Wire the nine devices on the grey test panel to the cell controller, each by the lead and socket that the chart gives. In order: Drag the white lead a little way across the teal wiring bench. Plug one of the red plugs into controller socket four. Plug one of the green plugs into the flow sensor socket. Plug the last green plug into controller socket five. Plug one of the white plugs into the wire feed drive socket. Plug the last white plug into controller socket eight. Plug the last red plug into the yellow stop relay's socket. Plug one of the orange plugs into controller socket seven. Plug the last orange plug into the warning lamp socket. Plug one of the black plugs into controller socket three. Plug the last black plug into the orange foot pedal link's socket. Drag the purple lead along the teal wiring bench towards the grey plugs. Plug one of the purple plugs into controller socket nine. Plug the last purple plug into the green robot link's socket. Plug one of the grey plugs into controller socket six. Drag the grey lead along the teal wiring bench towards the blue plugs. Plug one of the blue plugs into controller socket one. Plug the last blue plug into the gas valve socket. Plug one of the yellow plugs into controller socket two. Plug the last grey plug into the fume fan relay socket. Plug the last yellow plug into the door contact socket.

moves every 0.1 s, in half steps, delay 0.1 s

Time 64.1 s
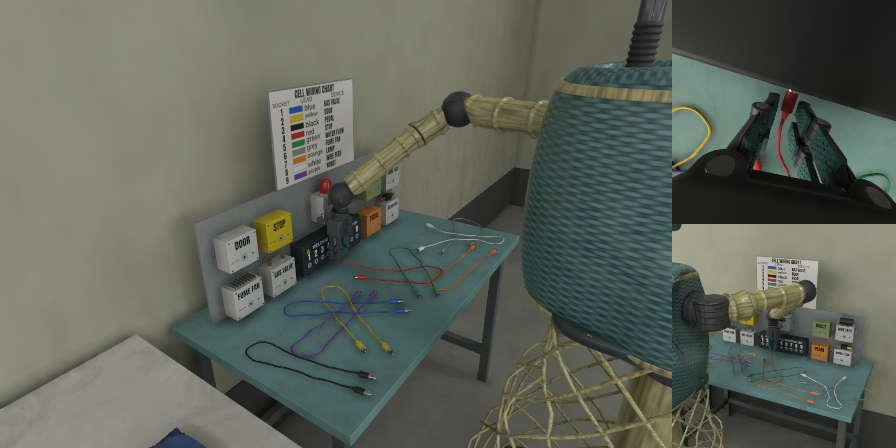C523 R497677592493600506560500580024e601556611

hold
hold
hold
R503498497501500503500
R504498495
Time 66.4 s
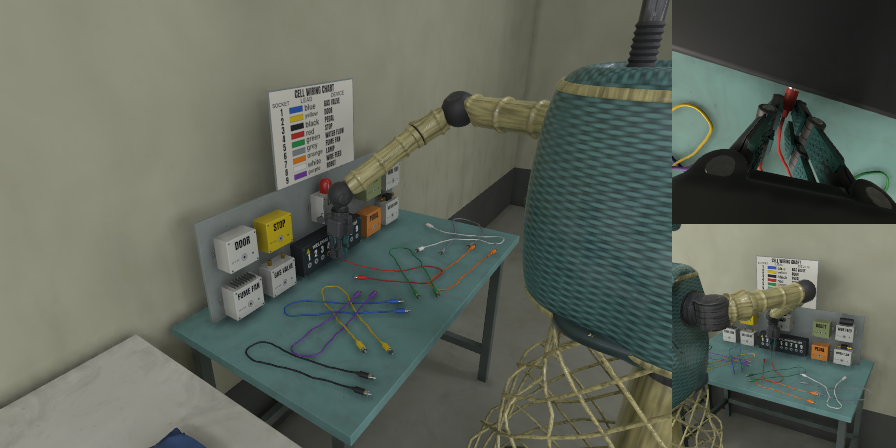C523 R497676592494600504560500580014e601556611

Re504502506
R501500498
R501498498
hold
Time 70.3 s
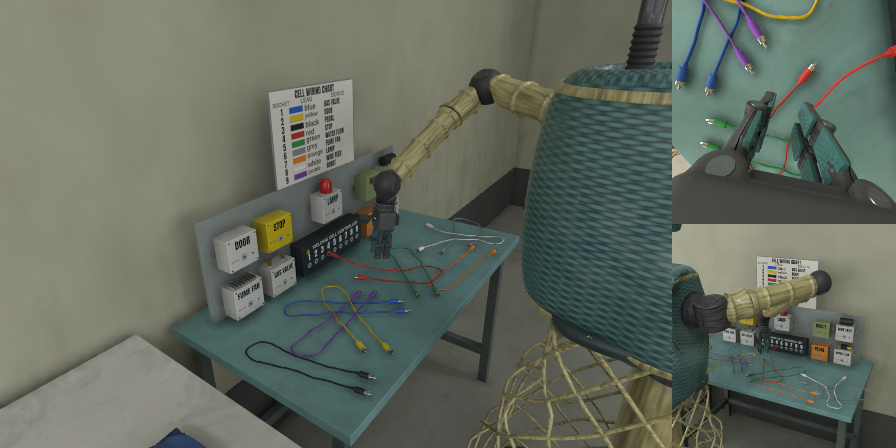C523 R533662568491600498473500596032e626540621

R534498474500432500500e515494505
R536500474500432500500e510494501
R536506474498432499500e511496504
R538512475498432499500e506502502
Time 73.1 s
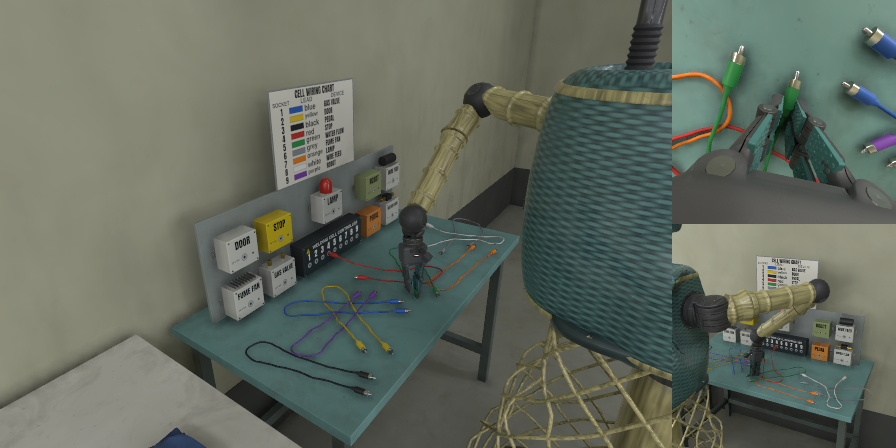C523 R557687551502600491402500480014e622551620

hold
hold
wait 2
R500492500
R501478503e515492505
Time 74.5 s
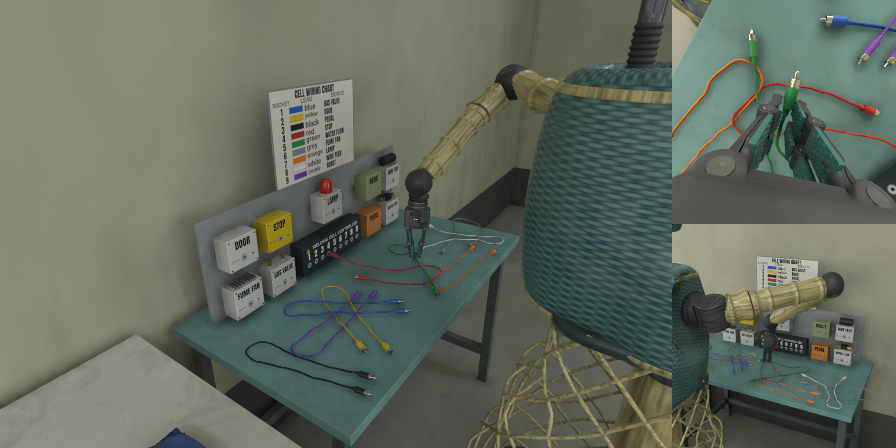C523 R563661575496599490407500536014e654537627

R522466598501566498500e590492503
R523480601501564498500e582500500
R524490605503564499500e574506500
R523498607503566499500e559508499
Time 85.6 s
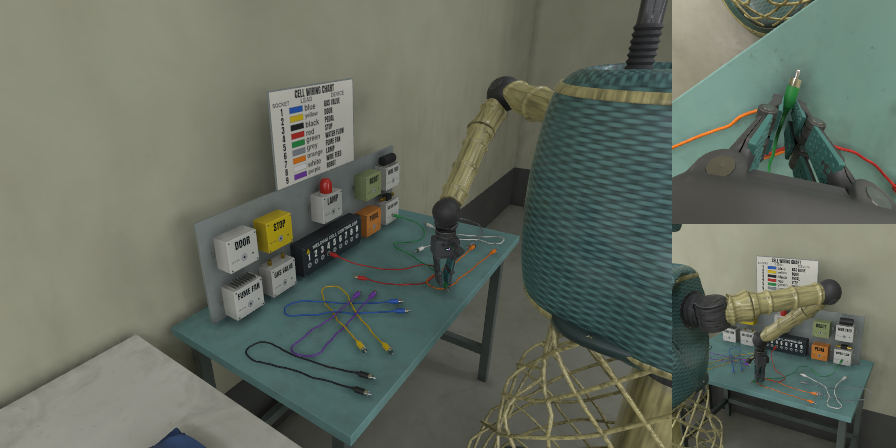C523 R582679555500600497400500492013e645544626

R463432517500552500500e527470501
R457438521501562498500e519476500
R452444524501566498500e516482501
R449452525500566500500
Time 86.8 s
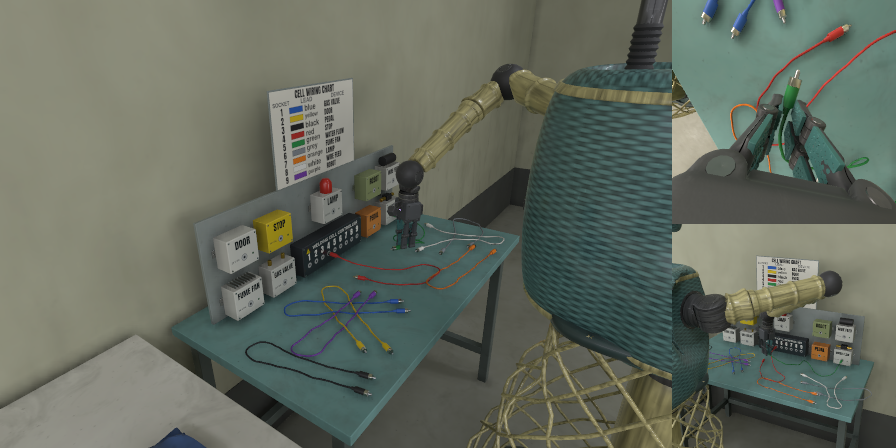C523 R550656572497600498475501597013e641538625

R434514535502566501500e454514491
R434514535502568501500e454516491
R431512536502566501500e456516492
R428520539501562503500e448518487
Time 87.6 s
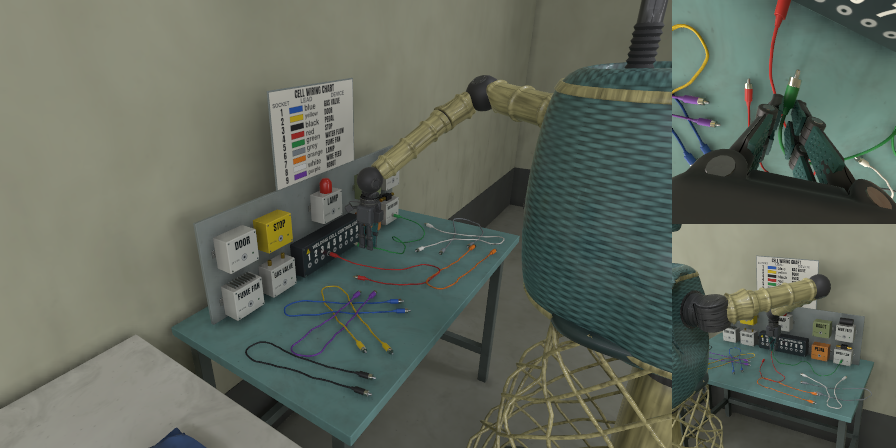C523 R519667589497600502558500581013e618549619

R449540533501502503500e461532485
R468534521e474528489
R478516516e483516494
R491508508
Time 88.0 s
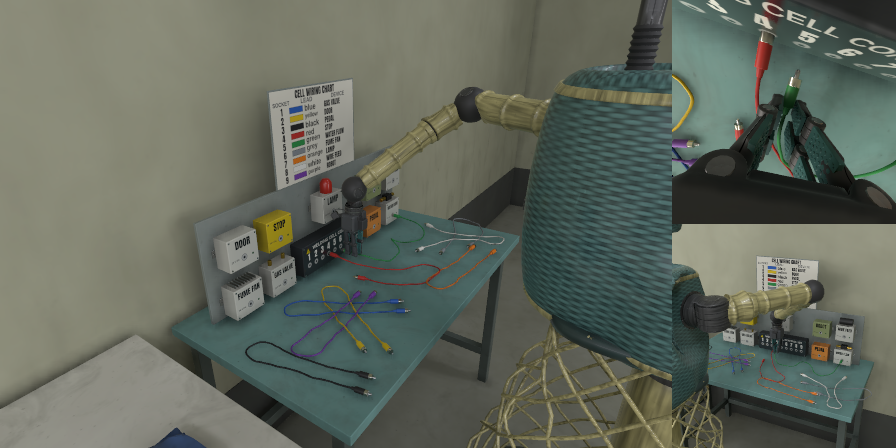C523 R510674595497600502561500579013e612554617

R498504499
hold
hold
hold
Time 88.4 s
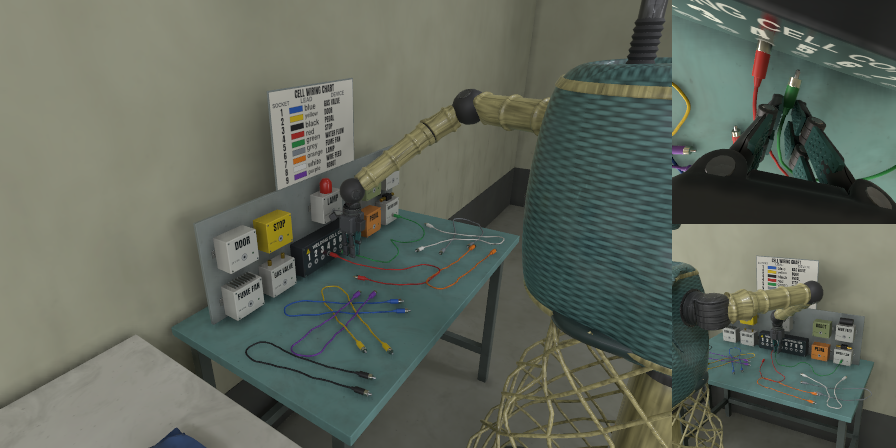C523 R508675596496600503560500580013e611555616

hold
R491498501501502503500e500508500
R484500505503502503500
R483500507503502503500
R482496509
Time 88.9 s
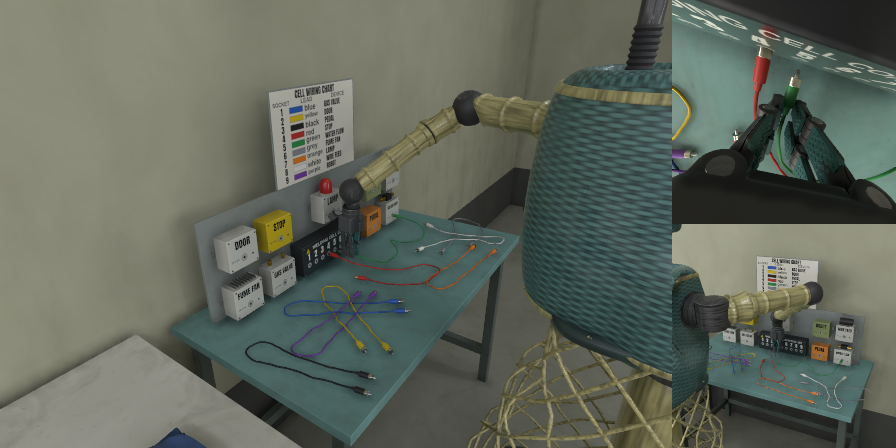C523 R506675597495600504561500579013e611556616

R485500508
R486500510
R485500512
R485500512
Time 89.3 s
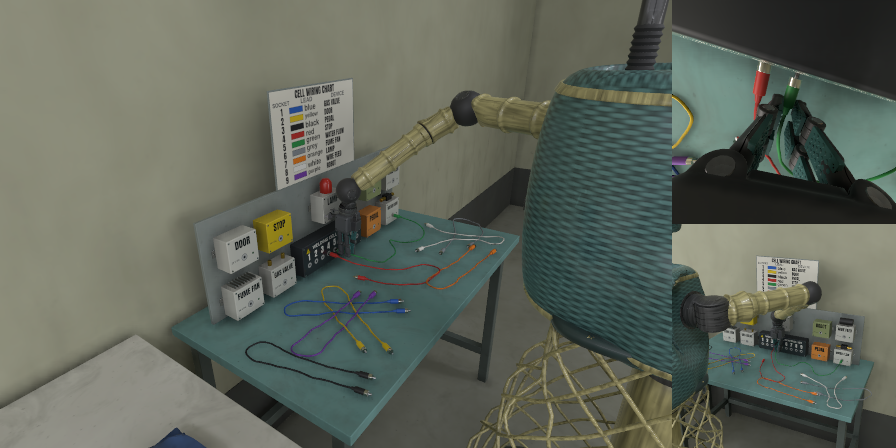C523 R504675598495600504561500579013e609557615

hold
hold
R499500504
R502500501
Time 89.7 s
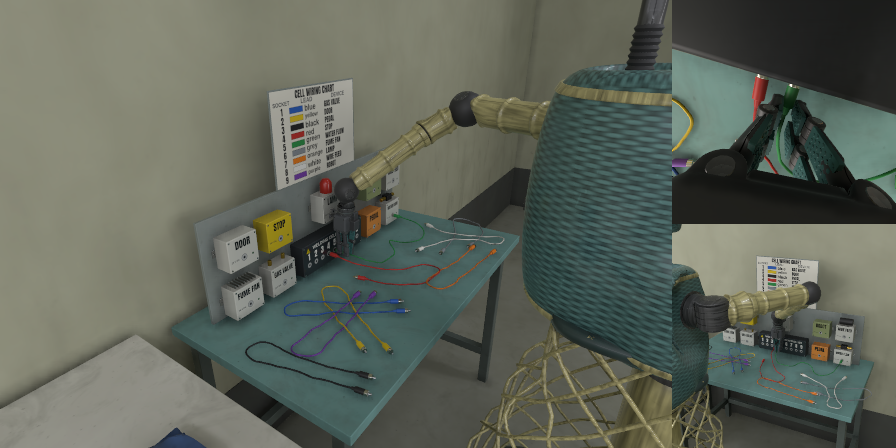C523 R503675599495600504561500579013e608557615

R503498499
hold
hold
R503498499502500501510
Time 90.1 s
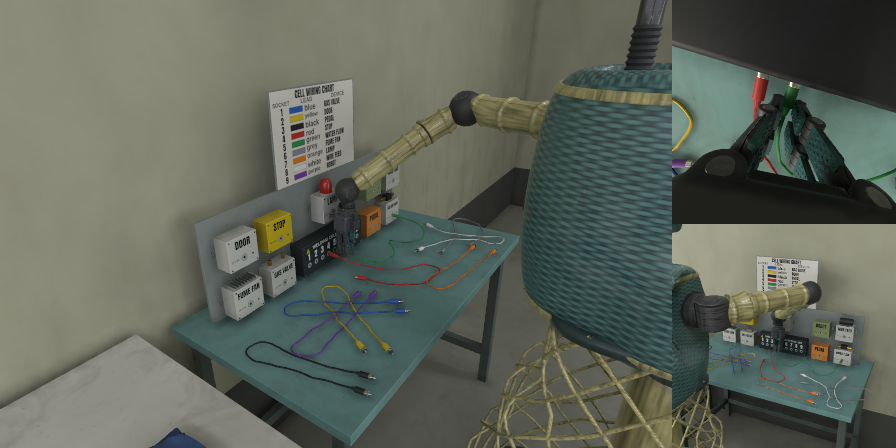C523 R503675599494600504561500579013e609556615

hold
hold
R500500500
hold
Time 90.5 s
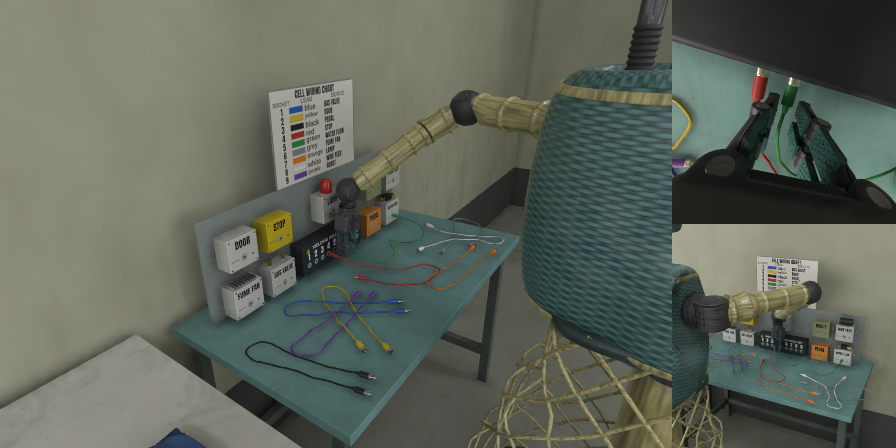C523 R503675599494600505561500579024e609556615

hold
hold
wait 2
R501490498
R503478497e511494506
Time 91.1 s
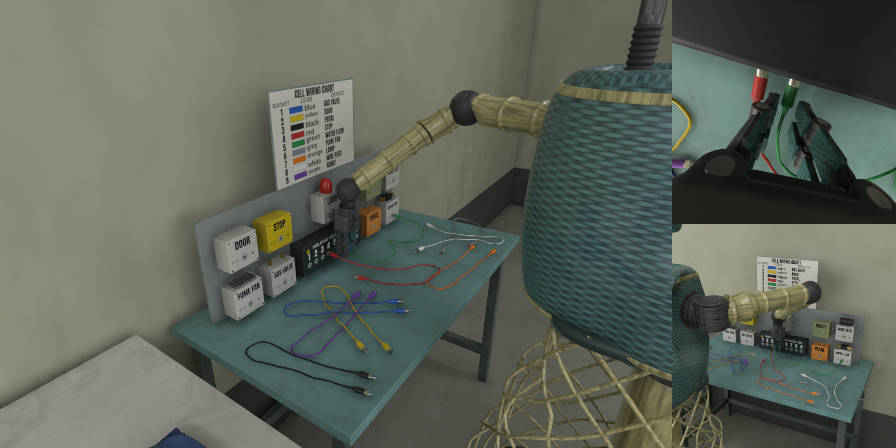C523 R503675599494600505561500579024e609556615

R511460497
R527452496500500500504
R561460495
R596472496e585470531
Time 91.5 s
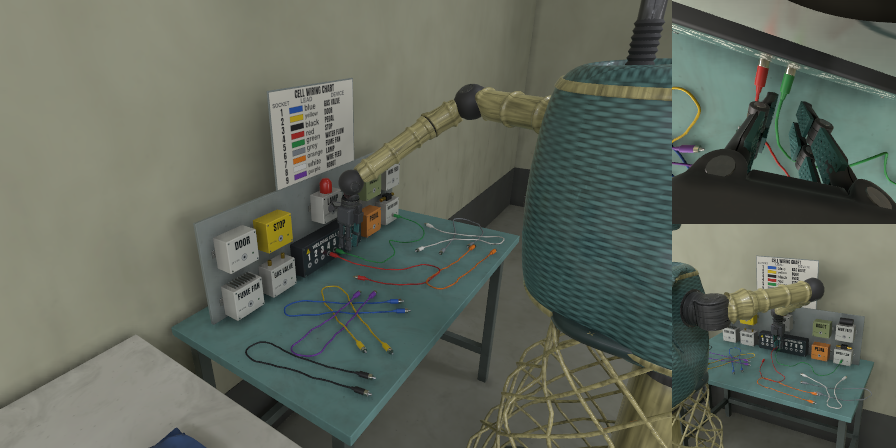C523 R508667598493600505561500579028e613552617

R617480503498502499500e606478536
R621482515498504499504e609484533
R614484538499506497500e613480527
R607494559499508497500e609494522
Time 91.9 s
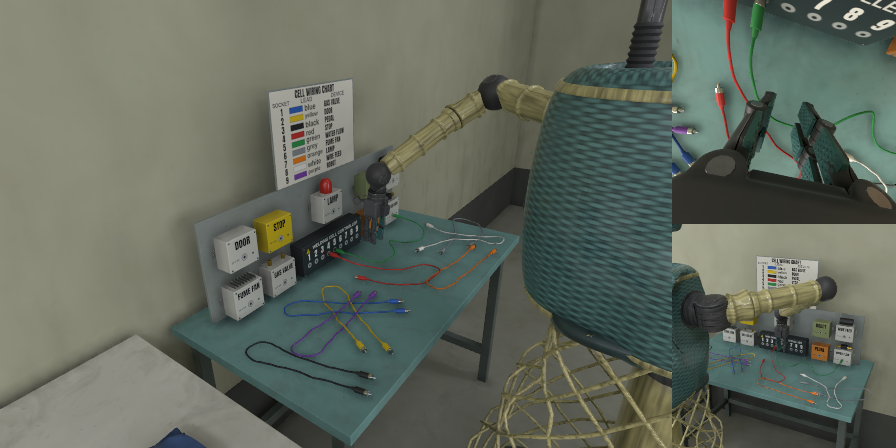C523 R532662601493600505563500578032e634545624

R596498579499512497500e606500517
R587498593499514497500e595502511
R584504596499514497500e595506507
R579500596499514497500e585504503
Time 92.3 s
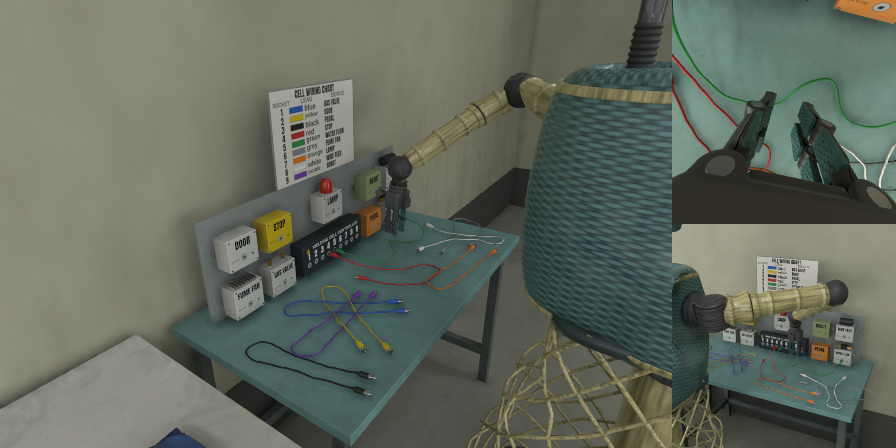C523 R552662618494600505569500572032e657545628

R580498594499514497500e582506500
R580498594501514498500e581508498
R582502595501514498500
R579502596500512500500
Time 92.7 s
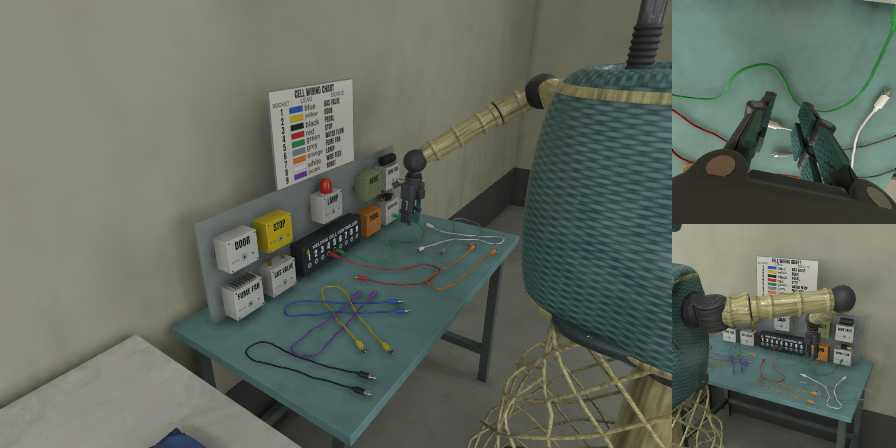C523 R570662639496600505576500564032e676547628

R578506594500512500500e561514493
R577514591501514498500e551518494
R574528586501512498500e535518495
R566540579501510498500e522520497
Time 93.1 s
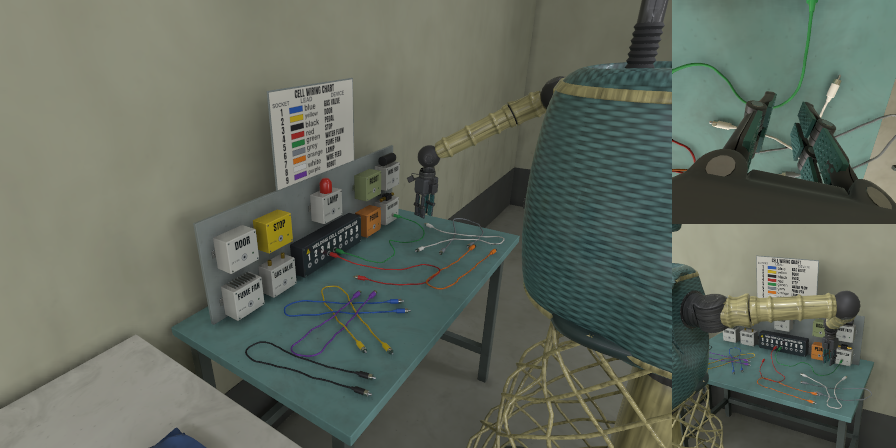C523 R587664660497600504582501557032e689549627

R553544562501508498500
R538538544502506501500
R525528527502504501500
R514516515
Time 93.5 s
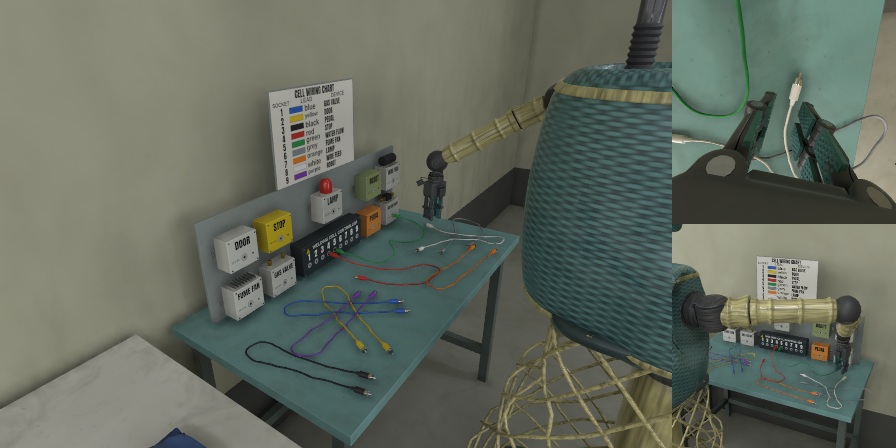C523 R597674673497600504585501552032e692553626

R504506506
hold
hold
hold
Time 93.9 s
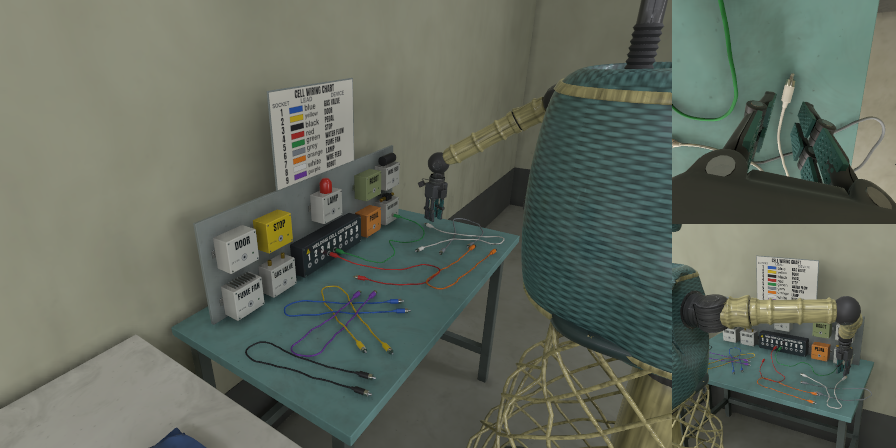C523 R599675674497600504586500552032e692554626

hold
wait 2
R497498497
hold
hold
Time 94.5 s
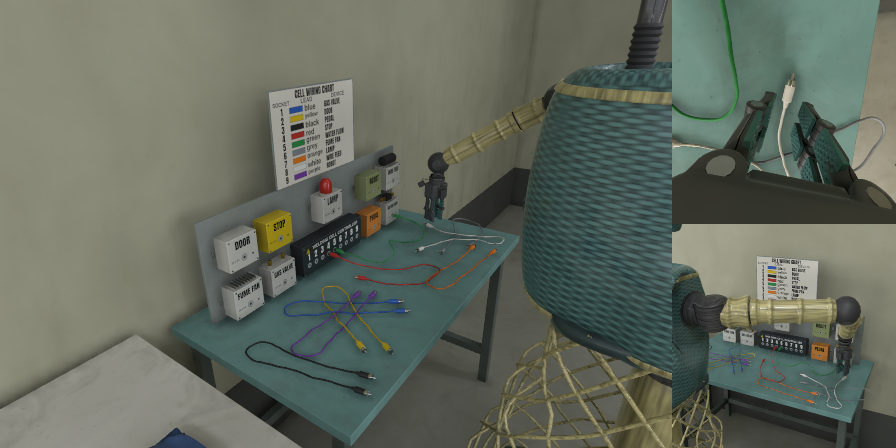C523 R598675674497600504585500552032e692554626

hold
R502508501500498500500
R502522501500496500500
R501540503500492500500
R501550504500492500500e479522506
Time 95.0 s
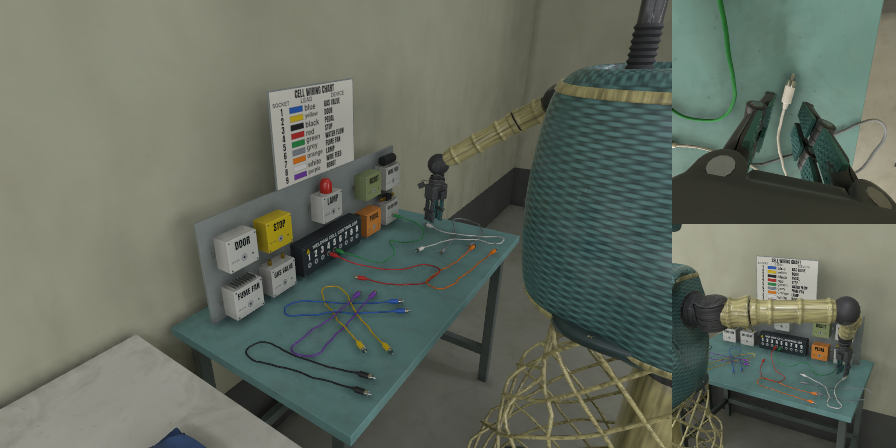C523 R598679674497600504584500554032e690555627

R501544503e482522502
R501530498e491514501
R501514498
hold
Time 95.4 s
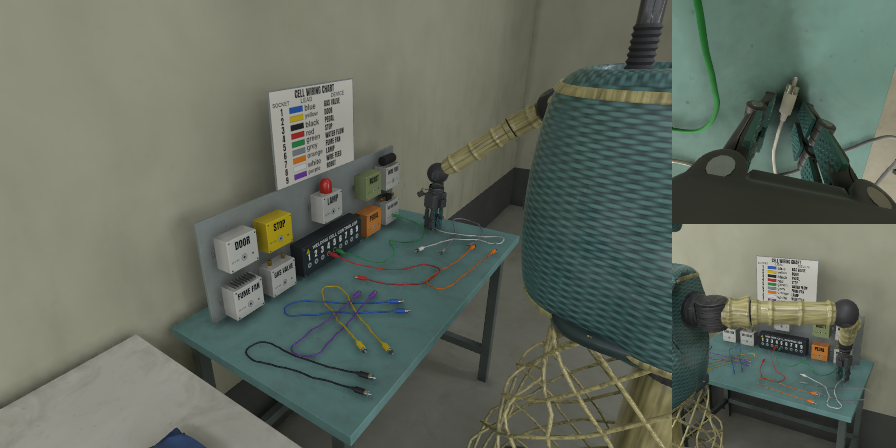C523 R599687675497600504583500556032e687558627

R501504498500500500468
hold
hold
hold
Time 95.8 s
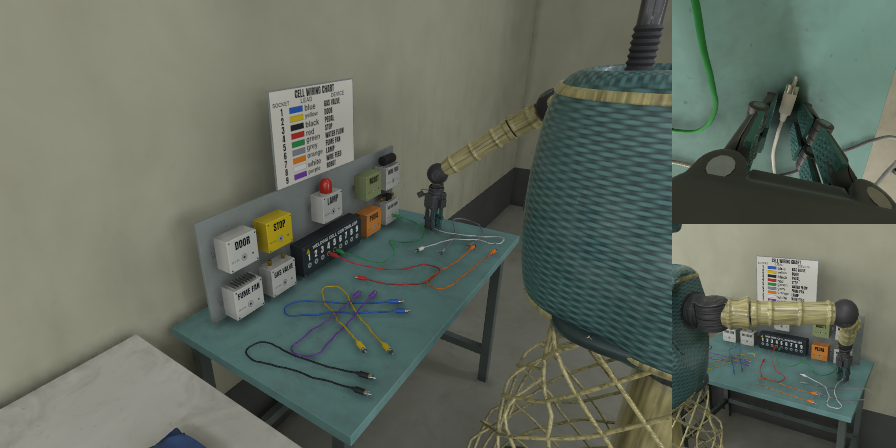C523 R599687675498600504583500556019e687558627

hold
hold
hold
hold
R499494497
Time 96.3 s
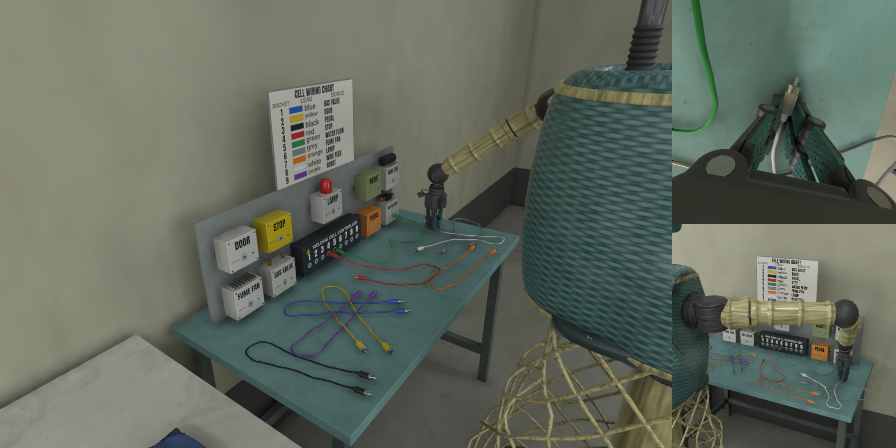C523 R599687675497600504583500556013e687558627

R499482497
R496458499500498500500
R494436498500496500500
R487414496500490500500e527472494
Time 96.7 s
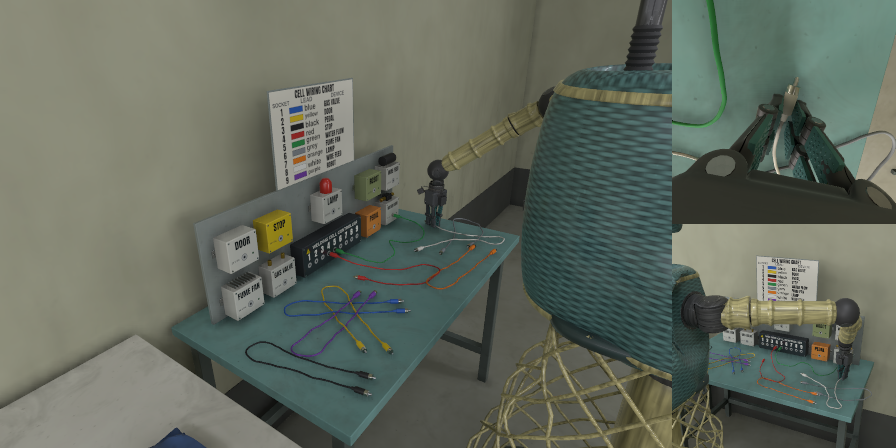C523 R598681675497600504582500557013e689557627

R477398492500484500500e525470494
R469388492500480500500e521468494
R465384490499476497500e512470496
R460382493499474497500
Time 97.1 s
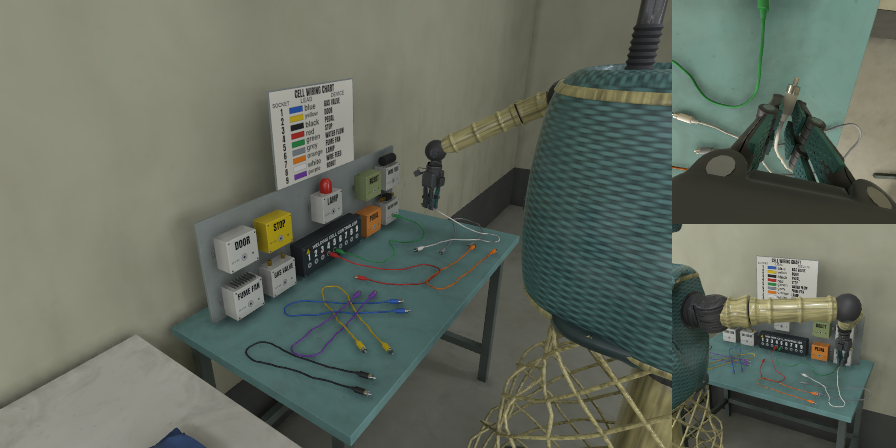C523 R593659673496600504574500567013e694550626

R453390497500474500500
R437414512500478500500
R427444528499484497500
R427476535e420492511
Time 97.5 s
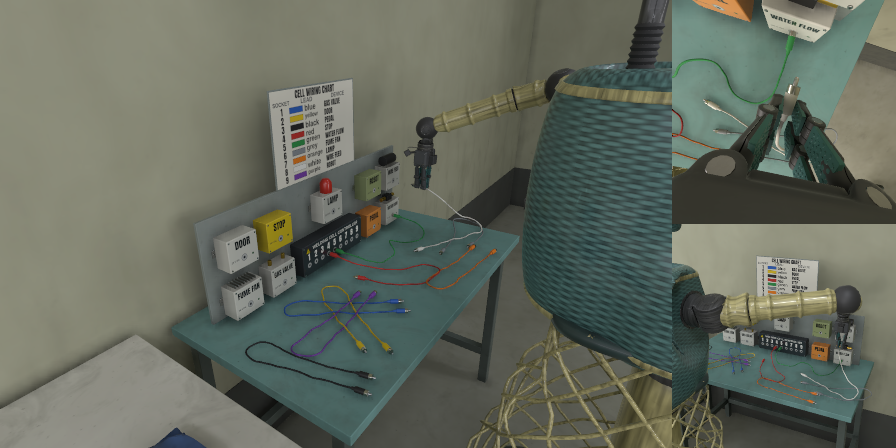C523 R582638674496600503562500579013e691543626

R439498532500498500500
R460506525
R476502515
R486500504
